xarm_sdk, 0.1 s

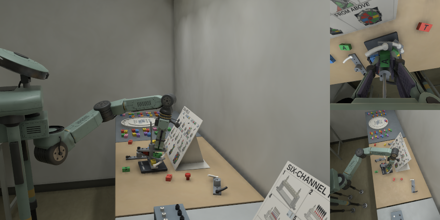R 762 25 984, -20 10 -98, -45 -89 0, 23. Base. Camera 252 -1384 1478, 35 91 -20, 93 -37 -2
arm.set_servo_cartesian([762.0, 24.9, 984.1, -180.0, 12.8, -26.9])
arm.set_gripper_position(164)
base.move(0.0, 0.0, 0.0)

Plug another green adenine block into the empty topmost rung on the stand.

arm.set_servo_cartesian([762.0, 24.9, 984.4, -180.0, 12.8, -26.4])
arm.set_gripper_position(250)
